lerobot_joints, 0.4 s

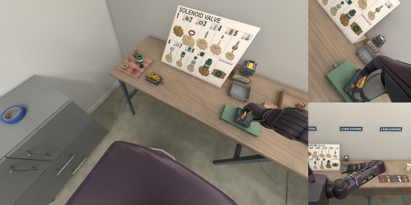R joints 101 59 -124 123 41 -49 75, 469 -183 772, 0 0 -100, 98 20 0, 11, tips 13 23 105, 13 56 105, 5 36 62, -9 34 56, -18 33 49. Torso joints 531. Base. Camera 107 33 1235, 42 26 -87, 53 -85 0
{"j1.pos": 100.7, "j2.pos": 59.2, "j3.pos": -124.1, "j4.pos": 123.3, "j5.pos": 41.1, "j6.pos": -49.3, "j7.pos": 74.6, "grip.pos": 14, "thumb_x.pos": 12.8, "thumb_y.pos": 22.5, "thumb_z.pos": 104.9, "index_x.pos": 12.7, "index_y.pos": 56.3, "index_z.pos": 105.3, "middle_x.pos": 5.2, "middle_y.pos": 36.3, "middle_z.pos": 61.8, "ring_x.pos": -8.7, "ring_y.pos": 33.9, "ring_z.pos": 55.6, "little_x.pos": -18.4, "little_y.pos": 33.0, "little_z.pos": 49.4, "t1.pos": 531.3, "forward.pos": 0.0, "left.pos": 0.0, "turn_left.pos": 0.0}

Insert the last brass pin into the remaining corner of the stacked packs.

{"j1.pos": 109.4, "j2.pos": 64.7, "j3.pos": -122.3, "j4.pos": 130.9, "j5.pos": 50.7, "j6.pos": -55.1, "j7.pos": 68.9, "grip.pos": 55, "thumb_x.pos": 12.8, "thumb_y.pos": 0.1, "thumb_z.pos": 104.8, "index_x.pos": 12.7, "index_y.pos": 78.5, "index_z.pos": 105.3, "middle_x.pos": 5.1, "middle_y.pos": 36.3, "middle_z.pos": 61.9, "ring_x.pos": -8.8, "ring_y.pos": 33.9, "ring_z.pos": 55.8, "little_x.pos": -18.0, "little_y.pos": 33.0, "little_z.pos": 49.2, "t1.pos": 531.2, "forward.pos": 0.1, "left.pos": 0.0, "turn_left.pos": 0.0}
